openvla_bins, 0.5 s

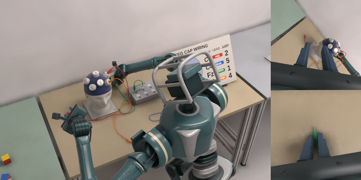R -143 -41 2098, -34 36 87, 75 -45 48, 11. L -283 98 1400, -38 -21 90, 56 -83 4, 27. Base. Camera 2116, -3 -75 -66

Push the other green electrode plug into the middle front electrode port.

127 93 98 128 128 128 0 128 128 128 128 128 128 63 128 128 128
